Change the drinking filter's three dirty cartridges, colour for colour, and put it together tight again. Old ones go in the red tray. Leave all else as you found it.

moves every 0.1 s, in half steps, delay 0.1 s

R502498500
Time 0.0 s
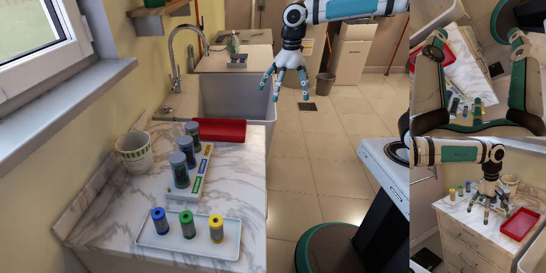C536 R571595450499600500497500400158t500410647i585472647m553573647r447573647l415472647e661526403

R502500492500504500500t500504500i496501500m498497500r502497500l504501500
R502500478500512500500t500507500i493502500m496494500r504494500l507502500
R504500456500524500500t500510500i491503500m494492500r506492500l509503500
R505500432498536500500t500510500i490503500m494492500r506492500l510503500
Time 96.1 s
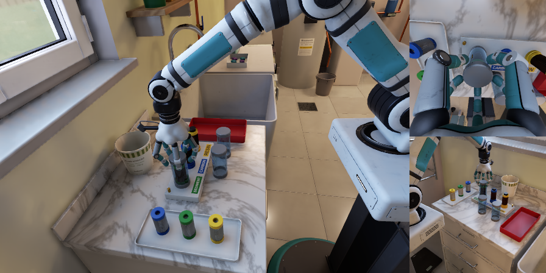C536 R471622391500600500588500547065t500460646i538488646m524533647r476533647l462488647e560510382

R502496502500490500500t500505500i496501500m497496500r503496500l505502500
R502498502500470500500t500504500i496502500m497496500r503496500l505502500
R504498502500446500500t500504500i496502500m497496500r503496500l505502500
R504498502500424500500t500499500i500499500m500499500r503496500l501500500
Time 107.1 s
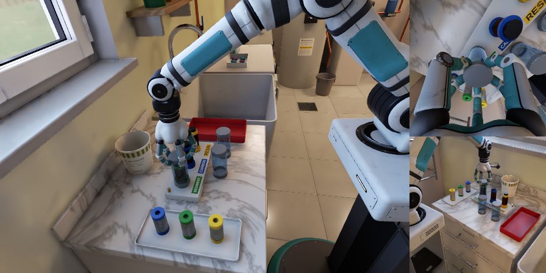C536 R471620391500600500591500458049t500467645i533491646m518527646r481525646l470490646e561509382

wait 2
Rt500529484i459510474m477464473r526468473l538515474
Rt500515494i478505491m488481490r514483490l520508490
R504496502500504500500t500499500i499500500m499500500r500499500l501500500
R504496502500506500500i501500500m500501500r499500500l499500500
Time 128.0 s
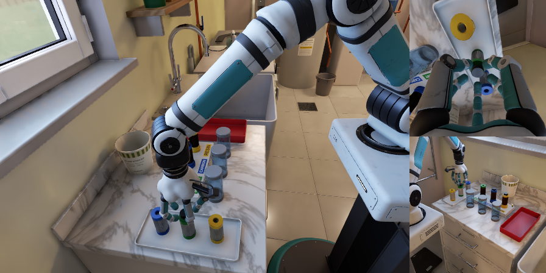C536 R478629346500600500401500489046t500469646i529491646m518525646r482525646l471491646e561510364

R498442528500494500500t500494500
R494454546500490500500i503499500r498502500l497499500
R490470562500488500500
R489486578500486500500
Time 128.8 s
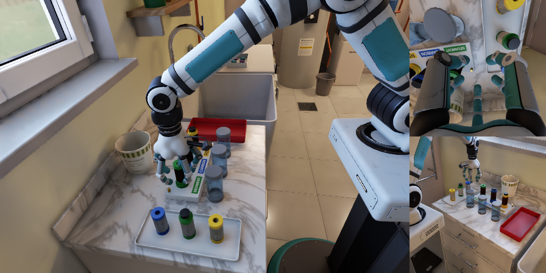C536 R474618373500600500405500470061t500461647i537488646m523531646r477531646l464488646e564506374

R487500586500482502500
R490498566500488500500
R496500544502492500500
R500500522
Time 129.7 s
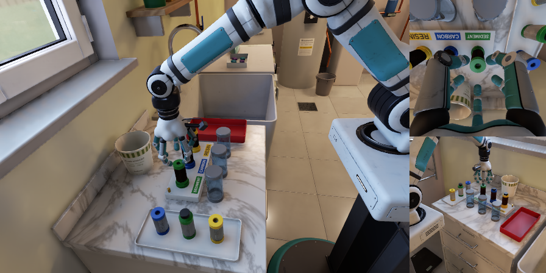C536 R470618391500600500409500458061t500461647i537488646m523531646r477531646l464488646e561509382

R504522500
R502534500t500505500i496502500m497496500r503497500l504501500
R500538500t500505500i496502500m497496500r503496500l504502500
R502532502t500505500i496502500m497496500l504502500
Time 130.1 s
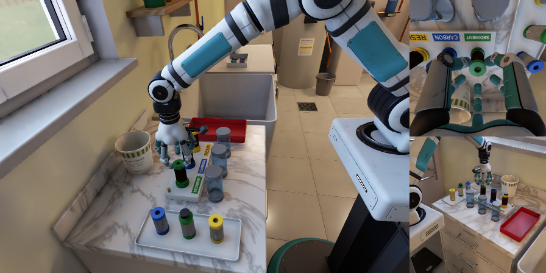C536 R471623391500600500409500458053t500467646i533489646m520528646r480529646l467489646e560510382

R502520502t500505500i496501500m497496500r502496500l504502500
R504510502t500505500i496501500m497496500r502496500l504501500
Rt500505500i496501500m497496500r503496500l505501500
Rt500499500i496501500m497496500r503497500l505501500
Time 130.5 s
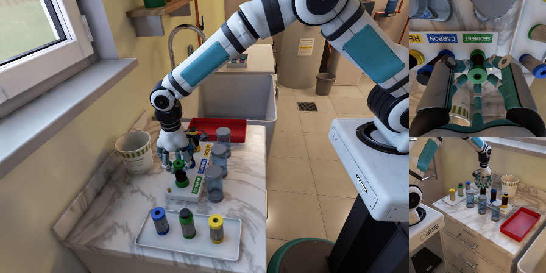C536 R471628391500600500409500458042t500473647i529491646m517523647r482524646l472491646e558512383

Rt500499500i495501500m497496500r503496500l505501500
Ri495501500m500500499r500501500l505502500
Rt500502499i499500499m498498499r501499499l502501499
Rt500514494i483506491m488484490r511485491l518506490
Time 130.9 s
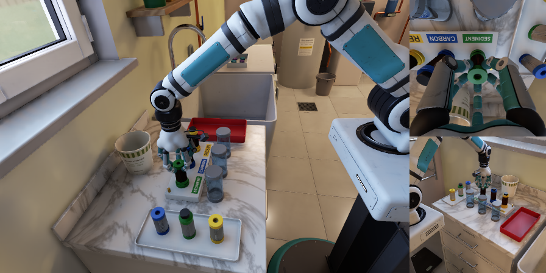C536 R471628391500600500409500458038t500472647i525492647m516521647r484522647l475492647e558512383

Rt500525486i468511478m479471478r521472479l533511477
Rt500531479i459513467m474465466r525465468l541514466
hold
Rt500530480i461512468r524467469l539514468
hold
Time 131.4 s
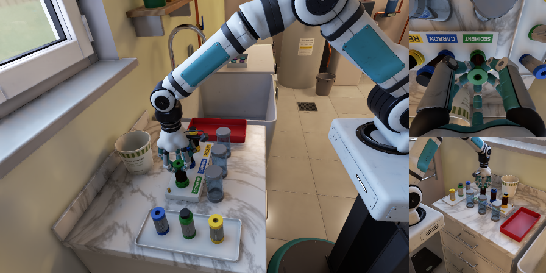C536 R470629391500600500409500458033t500476645i523493645m514519646r486520645l477492646e558512383

Rt500529481i461511469
hold
R502494502
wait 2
R502478502
R502460502
R502438502
R504420508
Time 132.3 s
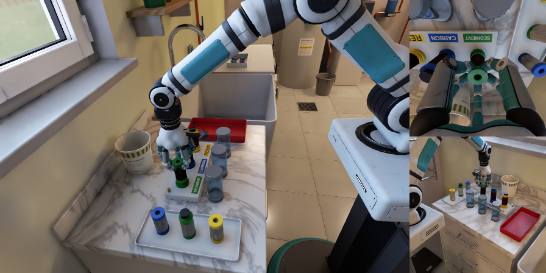C536 R470625391500600500409500458033t500476645i523493645m514519646r486520645l477492646e559511383

R506400524
R510402544
R512424566
R513444584
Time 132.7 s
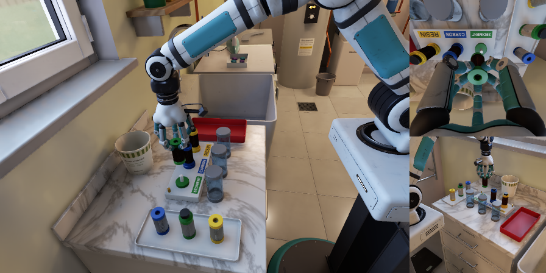C536 R471606396499600500409500458033t500476645i523493645m514519646r486520645l477492646e566505384

R515466598
R517482606i461510469l539515468
R519496608
R519502610
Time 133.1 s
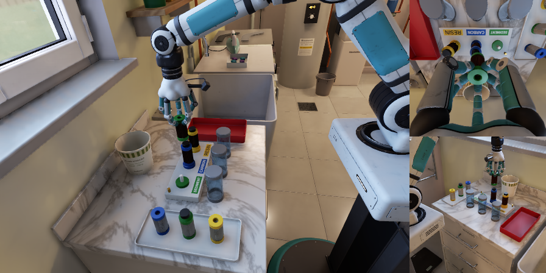C536 R474598417500600500409500458033t500476645i523493645m514519646r486520645l477492646e569504391

R519504608
R517504608
R519504608
R519504606
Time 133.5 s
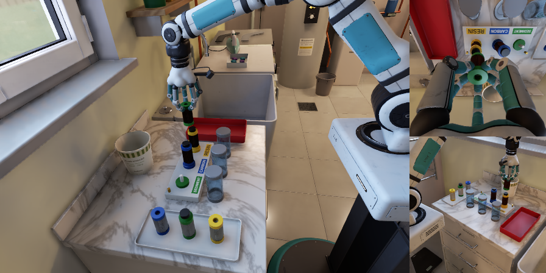C536 R478598441500600500409500458033t500476645i523493645m514519646r486520645l477492646e568508400

R517506606
R517512604
R517530598
R517552588
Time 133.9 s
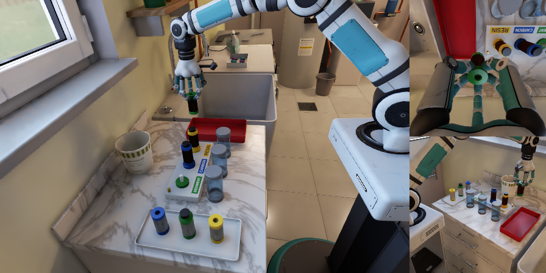C536 R482601464500600499409500458033t500476645i523493645m514519646r486520645l477492646e566514411

R513574570
R508588550
R506596524i460509469m474465465r524466468
R504598508
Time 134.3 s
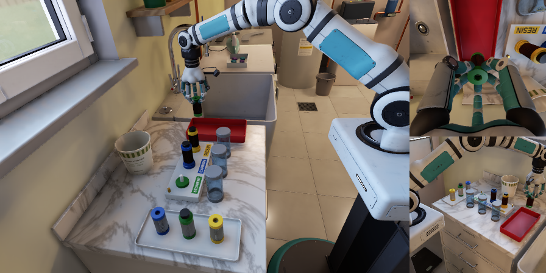C536 R484617480500600499409500458033t500476645i523493645m514519646r486520645l477492646e562525421

R502584498
R502564496
R502540496
R502524498
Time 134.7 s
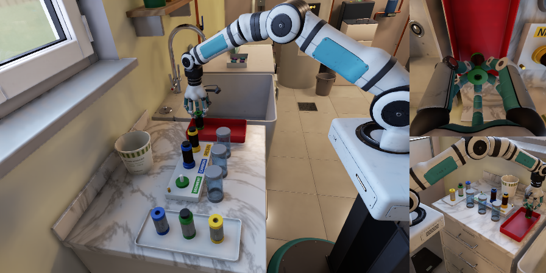C536 R484635482500600500409500458033t500476645i523493645m514519646r486520645l477492646e559533424

R502508498
hold
hold
R502504498t500523487i468508479m479472476r519473478l531512479
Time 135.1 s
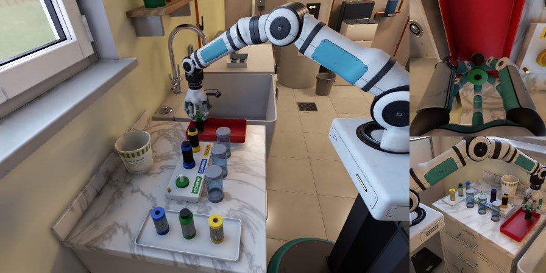C536 R484638482500600500409500458033t500476645i523493645m515519646r486520645l477492646e558534425

Rt500508497i488503495m492489494r507490495l512504495
Rt500499500i500500501m500500501r500500501l500500501
R504502496i501500500m500501500r500501500l499500500
Rt500500499
R502502498t500500499i500500499m500500499r500500499l500500499
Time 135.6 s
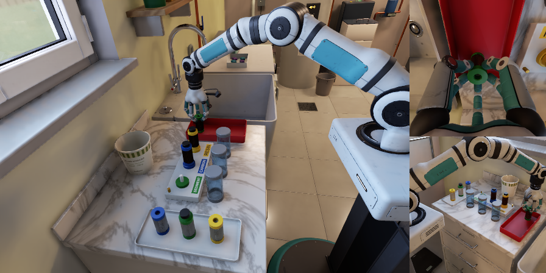C536 R484638482500600500409500458037t500473646i525492647m516521647r485522646l475491647e558534425

R502498498t500498499i502499499m501501499r499501499l498500499
R504492498t500492501i507497500m505507500r496505500l492498500
R504476498t500487501i512495500m508511500r492510500l487496500
R502458498t500487501i512496501m508512500r492511501l487496500
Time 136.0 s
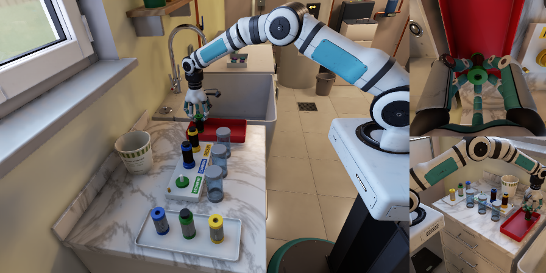C536 R484638482500600500409500458045t500469646i529491646m518524646r483525646l471491646e558534425

R502434494t500493500m505507500r494507500l492497500
R502416486r497503500
R502408466500502500500r499501500
R500414446500504500500
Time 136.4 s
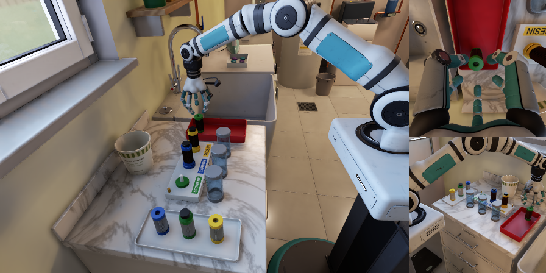C536 R484623480500600500409500459066t500459646i539487647m524533646r476533646l461487646e561527422

R499428426500506500500
R499448412498508500500
R499472404498508498500
R497492398500508498500
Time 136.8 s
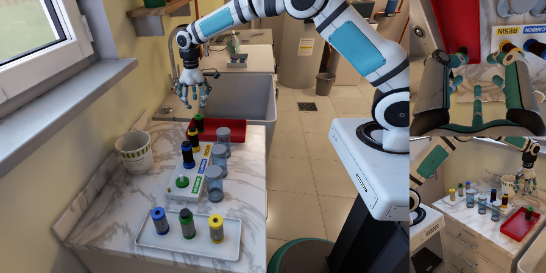C536 R484609463499600500407499463066t500459646i539487647m524533646r476533646l461487646e565515412

R497506396500508500500
R499512396498508500500
R499514398498508500500
R497512398500508500500
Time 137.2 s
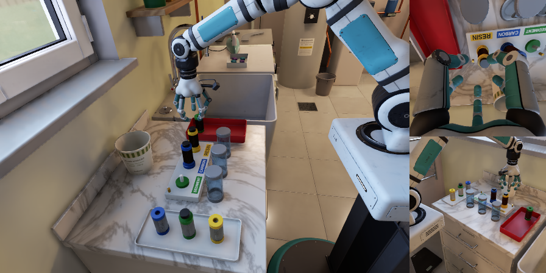C536 R482611440500600500405500469066t500459646i539487647m524533646r476533646l461487646e568508402

R499512398500508500500
R499514398498508500500
R499514398498508500500
R499514398498508500500
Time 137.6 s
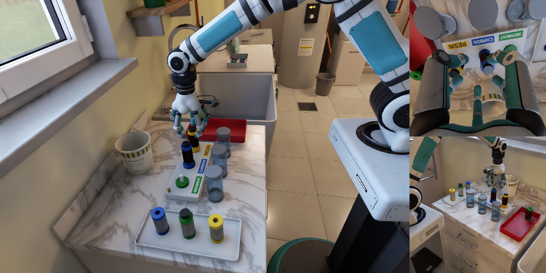C536 R481614417500600500403500475066t500459646i539487647m524533646r476533646l461487646e569505393

R499514398500508500500
R497512398500508500500
R497512398498506500500
R499514400498506502500
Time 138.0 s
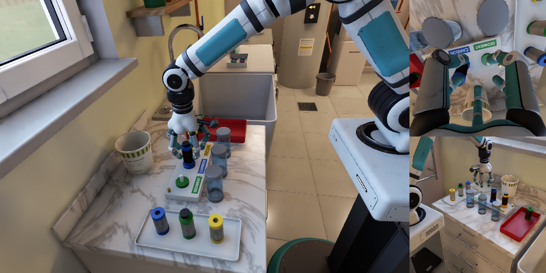C536 R480618391500600500402500482066t500459646i539487647m524533646r476533646l461487646e568504382

R499514400498508500500
R499512400498508500500
R497514400500508500500
R499514400500508500500
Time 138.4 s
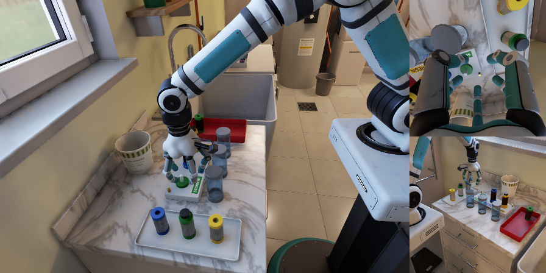C536 R479621371500600500401500487066t500459646i539487647m524533646r476533646l461487646e567504376

R499512404498508500500
R499510412498508502500
R500508434
R502506458498502500500
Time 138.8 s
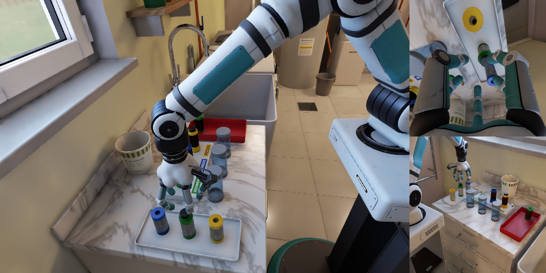C536 R478624350500600500400500493066t500459646i539487647m524533646r476533646l461487646e564507367

R502502482
hold
hold
R502496502
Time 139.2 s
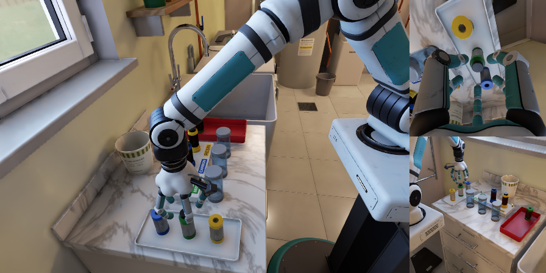C536 R478625346500600500400500494066t500459646i539487647m524533646r476533646l461487646e563508364

hold
R502506502t500502500i497501500m498498500r502498500l502501500
R502520502t500504500i495501500m497497500r503497500l504502500
R502536502
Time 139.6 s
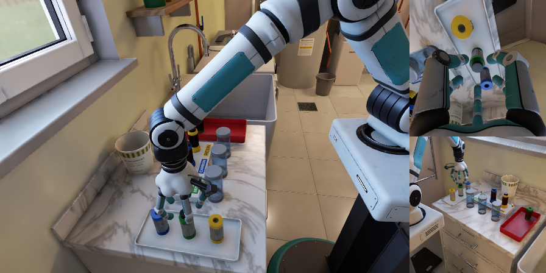C536 R478627346500600500400500493062t500461646i537488647m523532646r477532646l462488646e562509364

R502550502t500504500i495502500m498497500r502497500l504501500
R502548504t500504500i495502500m498497500r502497500l504501500
R504534504i495502500m498497500r502497500l504501500
R504518502t500504500i495502500m498497500r502497500l504501500
